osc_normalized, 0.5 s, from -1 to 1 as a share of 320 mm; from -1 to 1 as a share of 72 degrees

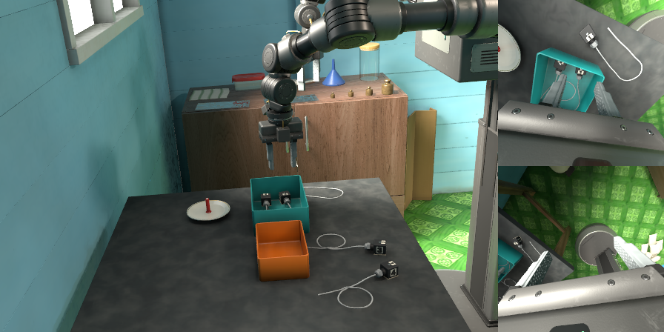R 469 -170 253, 0 0 -100, -52 -86 0, 110. L 597 166 119, 1 0 -100, -99 -11 -1, 50. Base. Camera 702 1538 685, -1 -92 -38, -100 4 -8

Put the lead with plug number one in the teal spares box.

[0.000, 0.000, 0.000, 0.000, 0.000, 0.000, -1.00, 0.036, -0.176, -0.003, 0.000, 0.005, 0.542, 0.09, 0.000, 0.000, 0.000]
